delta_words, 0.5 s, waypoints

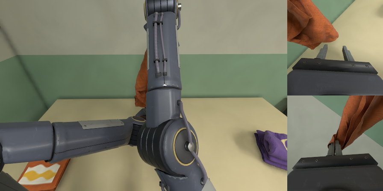R 70 79 591, 13 31 94, -79 61 -9, 2. L 61 426 418, 38 53 76, 64 44 -63, 50. Base. Head 0 36. Camera 707, 0 58 81, 100 0 0

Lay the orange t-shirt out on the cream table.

R left 1 near 1 tipaway 0 close 2 L right 61 up 17 away 23 tipaway 9 ccw 10 tipright 2 B500501500
